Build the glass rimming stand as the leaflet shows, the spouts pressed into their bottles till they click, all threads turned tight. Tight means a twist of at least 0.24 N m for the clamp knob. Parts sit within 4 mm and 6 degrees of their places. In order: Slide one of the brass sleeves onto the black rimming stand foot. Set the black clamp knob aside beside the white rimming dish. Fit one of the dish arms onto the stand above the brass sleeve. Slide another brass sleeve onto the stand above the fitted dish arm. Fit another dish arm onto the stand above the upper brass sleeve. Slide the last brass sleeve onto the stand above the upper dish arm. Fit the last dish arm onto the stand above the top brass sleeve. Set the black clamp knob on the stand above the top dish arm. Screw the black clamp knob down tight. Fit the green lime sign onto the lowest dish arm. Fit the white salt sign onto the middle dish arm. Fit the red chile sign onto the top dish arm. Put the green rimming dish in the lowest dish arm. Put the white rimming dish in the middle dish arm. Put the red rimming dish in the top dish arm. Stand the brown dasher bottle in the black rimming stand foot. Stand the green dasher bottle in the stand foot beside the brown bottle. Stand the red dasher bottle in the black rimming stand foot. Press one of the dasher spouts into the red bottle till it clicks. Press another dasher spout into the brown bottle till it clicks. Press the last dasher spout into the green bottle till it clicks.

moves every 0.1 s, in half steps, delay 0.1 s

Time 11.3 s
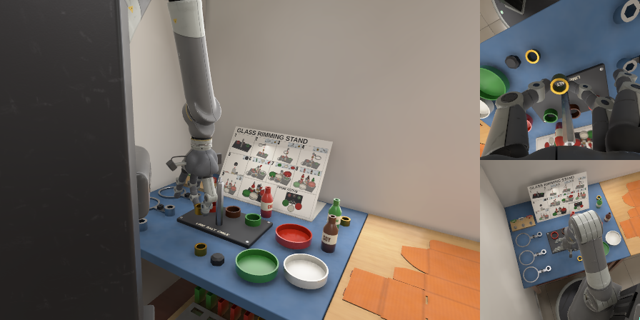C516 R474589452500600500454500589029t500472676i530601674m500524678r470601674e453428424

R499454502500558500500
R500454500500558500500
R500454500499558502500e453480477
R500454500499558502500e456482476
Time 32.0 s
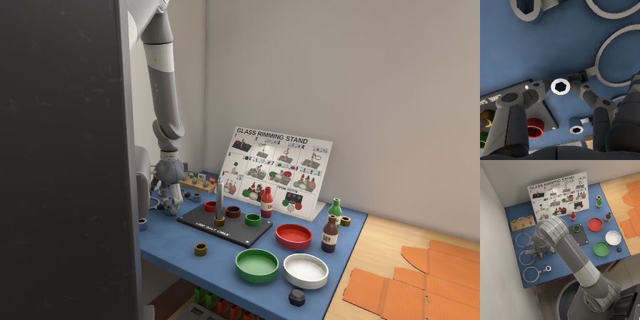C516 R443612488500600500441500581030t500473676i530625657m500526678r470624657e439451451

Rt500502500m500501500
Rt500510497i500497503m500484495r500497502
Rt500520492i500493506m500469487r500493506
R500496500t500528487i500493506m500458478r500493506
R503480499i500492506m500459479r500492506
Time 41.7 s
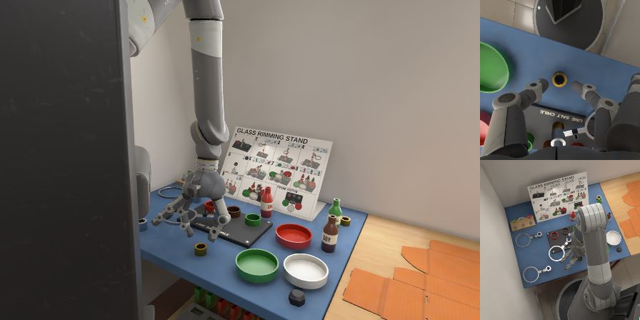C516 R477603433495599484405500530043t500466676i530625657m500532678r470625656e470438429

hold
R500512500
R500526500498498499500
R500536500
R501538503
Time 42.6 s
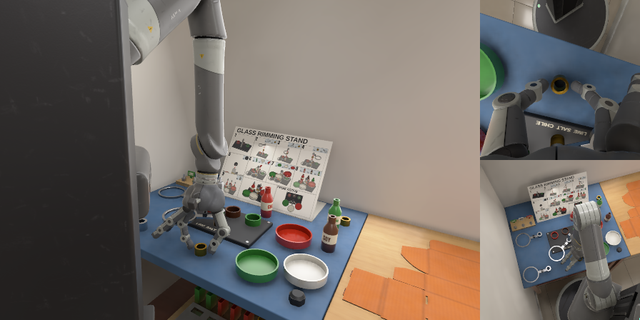C516 R478613433495598483404501529039t500467676i530625657m500530678r470625656e473447437

Rt500505500m500495500
Rt500505500m500495500
Rt500502499m500498499r500499501
Rt500504498i500496503m500493497r500496503
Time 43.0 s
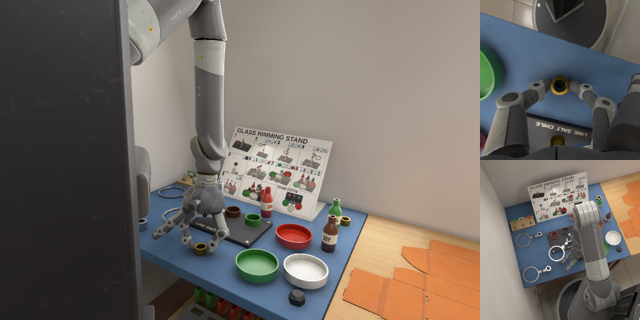C516 R477614433495598483404501529032t500471676i530625657m500526679r470625657e473447437

R500498500t500507497i500493506m500488495r500493506
R500478500t500508498i500493506m500487496r500492506
R500452500t500508498i500492506r500492506
R500424500i500492506r500492506
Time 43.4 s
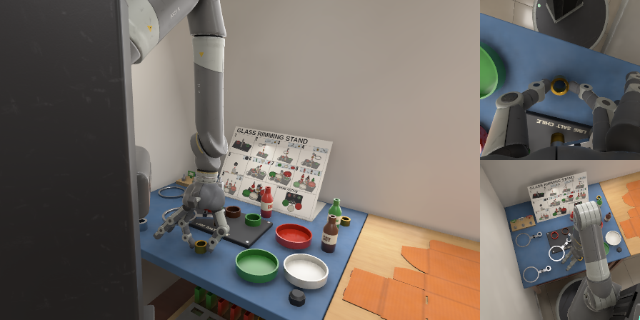C516 R478608433495598483404501529030t500472676i530617663m500525677r470616663e471442433

R498406499i500492506r500492505
R500396500i500492505r500492505
R501396503499502502500i500492505r500492505
R504398516499508502500i500492505r500492504
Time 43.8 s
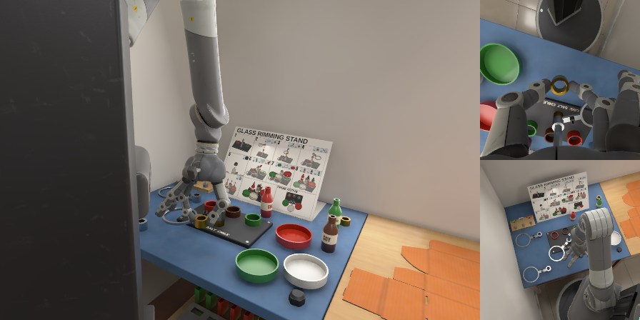C516 R478586433495599484405500530030t500472676i530607670m500525677r470607670e462425415

R509404531497514501500i500492505r500492504
R518424557497524501500i500493504r500493504
R524444581499534502500
R530464594499540502500r500496503
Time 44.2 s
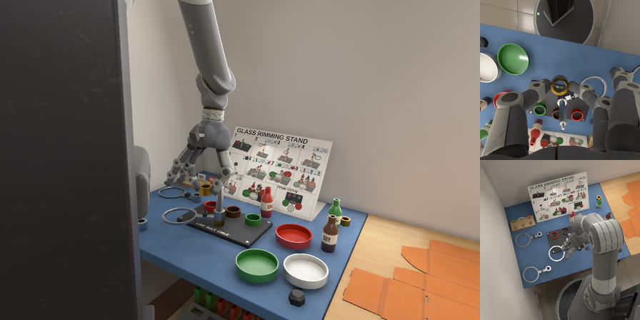C516 R481568445493599485411500546030t500472676i530599675m500525677r470598674e456420407

R531478597498540499500
R528486591498538499500
R522490580500534500500
R516504551502522501500
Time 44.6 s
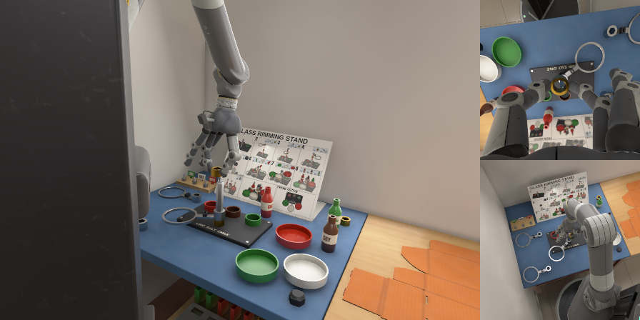C516 R487565465488598486429502570030t500472676i530598675m500525677r470596676e459425416

R508518526502510501500
R504514509
Ri500499500r500499500
R499500497501500498500
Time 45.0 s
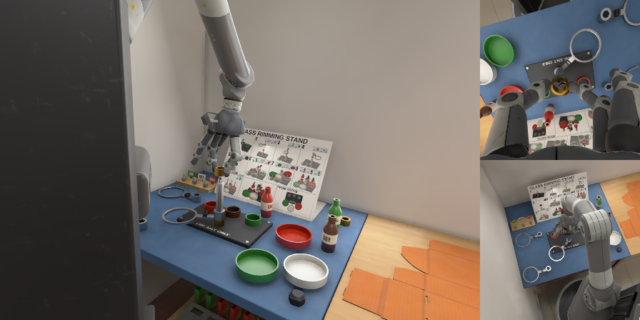C516 R488567469487598487432501573030t500472676i530598675m500525677r470595676e461427419

R499500497
Ri500497501
hold
hold
R501512498
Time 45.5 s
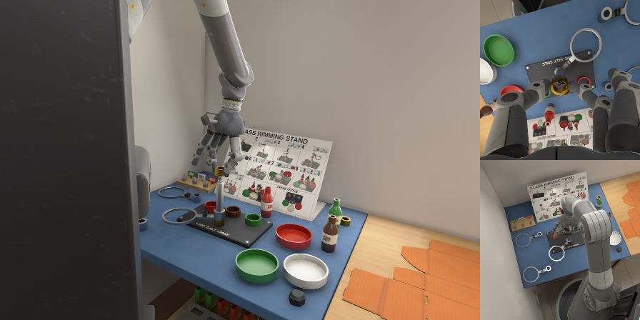C516 R488567468488598487432501573030t500472676i530595676m500525677r470595676e461427419

R501526498
R503528499502502501500
R502522501
R498520499500500500500
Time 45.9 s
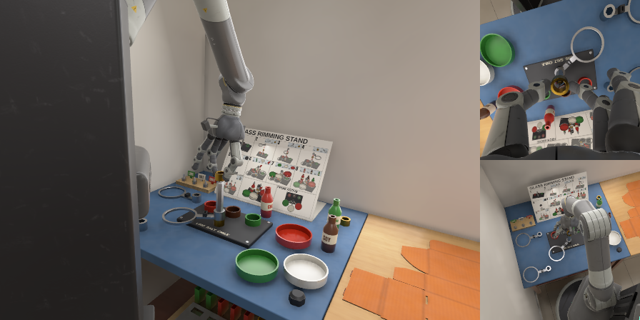C516 R488572468487598488433501574030t500472676i530595676m500525677r470595676e463430422

R498524499
R500538500
R502550501
R500560500
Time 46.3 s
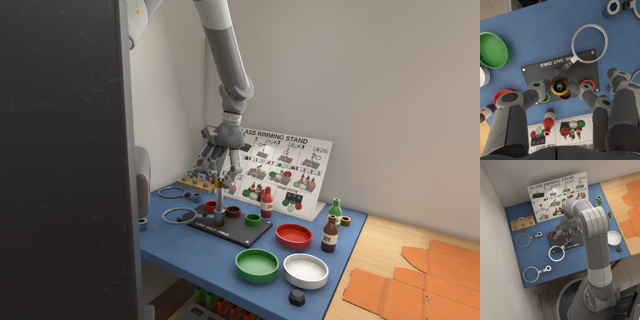C516 R488580468487598487433501574030t500472676i530595676m500525677r470595676e466434426

R498564499
R500562500
R500554500
R500538500
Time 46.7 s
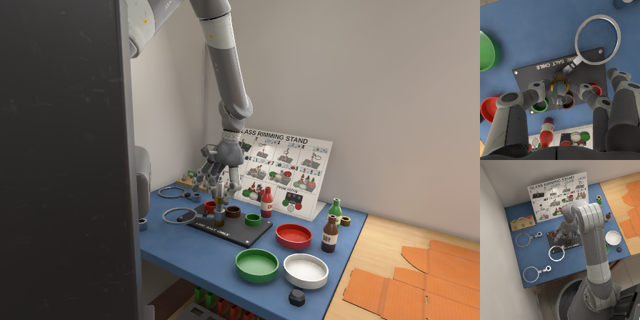C516 R488594468487598487433501574030t500472676i530595676m500525677r470595676e471442433

R500520500
R500508500
hold
hold
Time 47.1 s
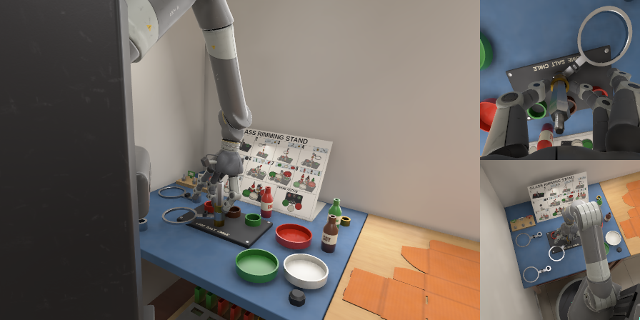C516 R488598468487598487432501574030t500472676i530595676m500525677r470595676e472444435

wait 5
Rt500504499m500494499
R500500500t500499500m500499500
Rt500498500m500501500
Rt500497500m500502500
Rt500496500m500504500
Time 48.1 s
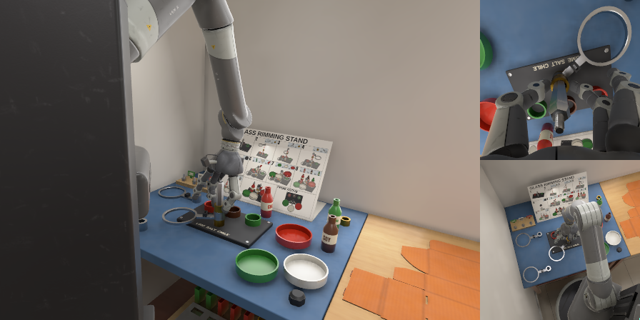C516 R488598468487598487432501574034t500470676i530595676m500527678r470595676e472444435

hold
Ri500507497r500507497
R497486498i500517491m500502500r500516491
R495468492t500499500i500517491r500517490
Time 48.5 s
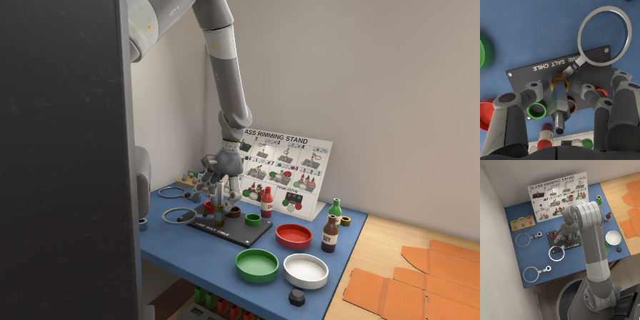C516 R488597468487598487433501574040t500467676i530602673m500530678r470601673e471443434

R481466473i500516490r500516490
R460478446500502500500t500499500i500513490m500501500r500513491
R436494448500506500500i500510492r500511491
R418508470500508500500i500508493r500508494
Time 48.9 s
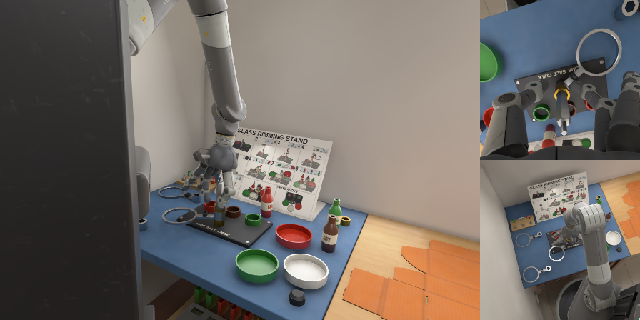C516 R479592459487599488434500575042t500466676i530620661m500531678r470620661e467435428

R408514494499508502500e458494517
R402516509499508502500
R401514514500508500500
R402510512500506500500
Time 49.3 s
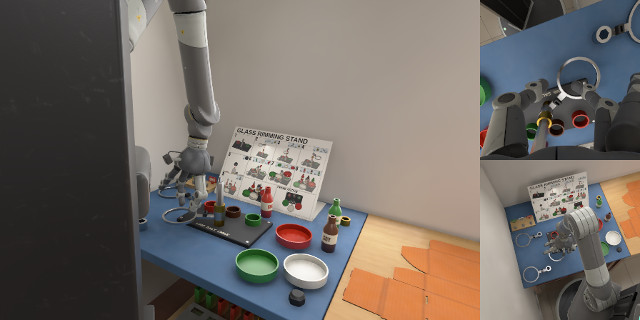C516 R458595460487598489439501579042t500466676i530624657m500532678r470624657e456435432

R402506509502504501500
R400506508502502501500
R404508506
R411510505
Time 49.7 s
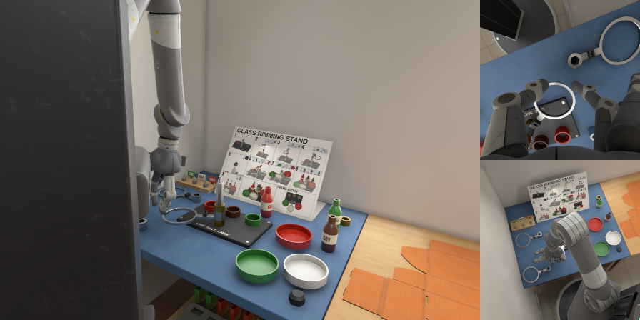C516 R436597461486599490441500581042t500466676i530624657m500532678r470624657e445435436

R435516503
R468524502
R492522502
hold
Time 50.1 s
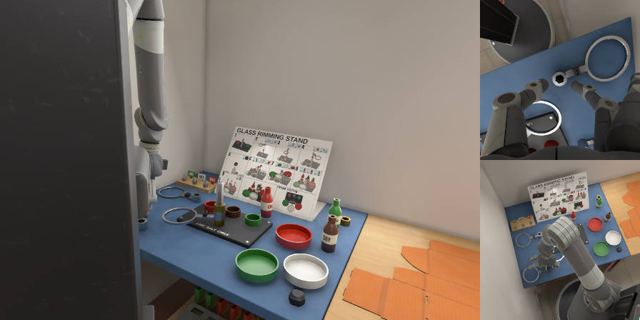C516 R427601462486599490441500581042t500466676i530624657m500532678r470624657e440438440

hold
hold
R500500500
hold
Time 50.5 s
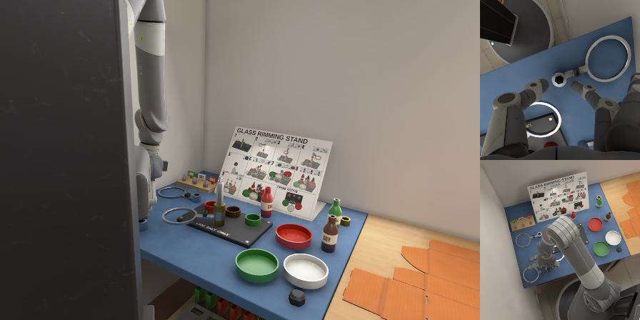C516 R427601462486598490441500581042t500466676i530624657m500532678r470624657e441439440

hold
R501514498500502500500
R502528497
R502536497
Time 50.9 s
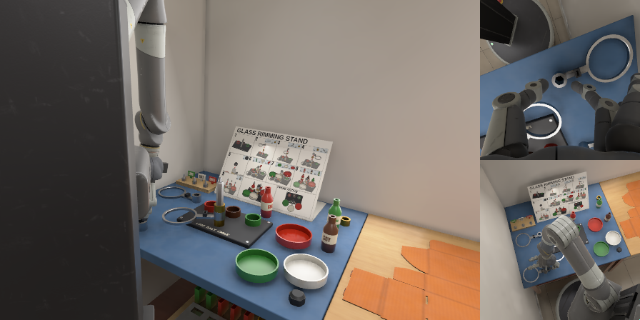C516 R427605461486598490441500581042t500466676i530624657m500532678r470624657e441441443

R501538498
R501532498
R500522500t500504500m500496500
R500512500t500505500m500495500
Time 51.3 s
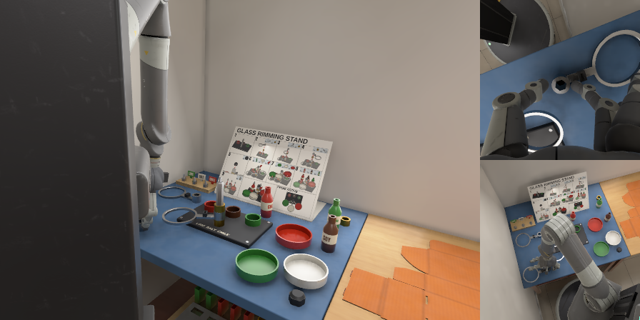C516 R427612461486598490442500581041t500467676i530624657m500531678r470624657e443447448

Rm500495500
Rt500505500m500495500
R500500500t500505500m500495500
Rt500505500m500500499
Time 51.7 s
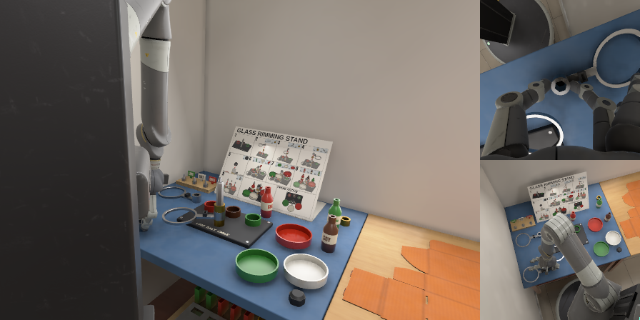C516 R427612461486598490441500581030t500472676i530624657m500526678r470624657e443447448

Rt500499500m500499500
Rt500509497i500497503m500484495r500497502
Rt500519493i500493506m500467487r500494505
R500498500t500528488i500493506m500458479r500493506
R501480498500498500500i500492506m500461480r500492506
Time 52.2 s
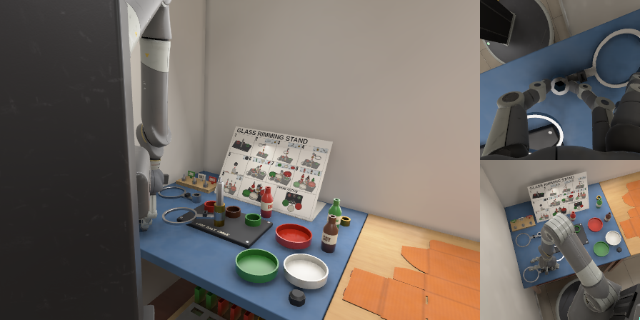C516 R427612461486598490442500581026t500474675i530620661m500523677r470620660e443447448

R507460500500494500500t500528488i500492506m500460480r500492506
R526444504500482500500i500492506m500459479r500492506
R545434506499466502500i500492505r500492505
R561432506499454502500i500492505r500492505
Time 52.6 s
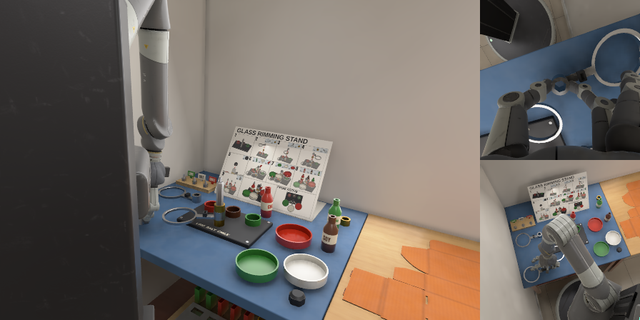C516 R431603461487599489433500574025t500475675i530611668m500523678r470611668e444438440

R572436508499448502500i500493504r500492505
R574438509499446502500i500492504r500492505
R574438509500446500500
R574438509500444500500i500494503
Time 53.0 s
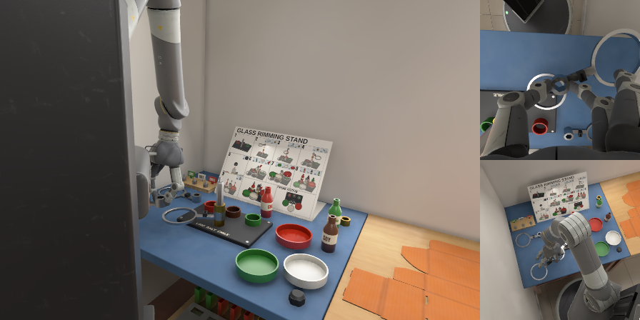C516 R447588463491598484410499543025t500475675i530601673m500523678r470601674e450431429

R574438509499444502500i500494503r500499500
R574438509499446502500
R576438510497446501500
R575438507497446501500r500497501
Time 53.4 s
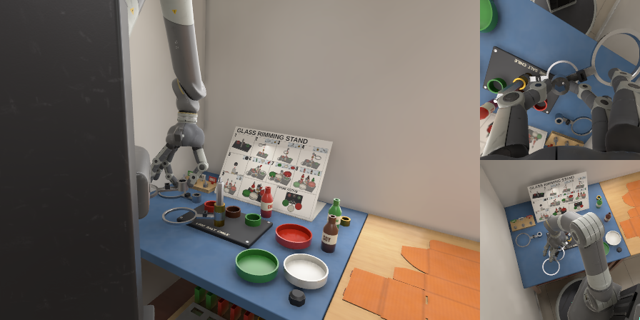C516 R463574465498598482400498501025t500475675i530595676m500523678r470599675e454426420

R574438509500446500500
R572440508498446499500
R570448507497448501500r500498501
R559484507497456501500
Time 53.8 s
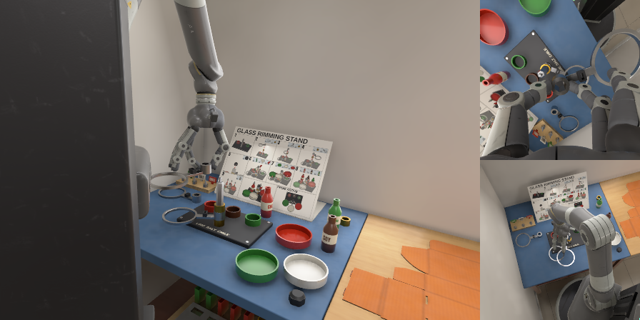C516 R480561467505598482409497459025t500475675i530595676m500523678r470596676e457422412

R544520505498468499500
R521534503498484499500
R504530500500496500500
R498518499
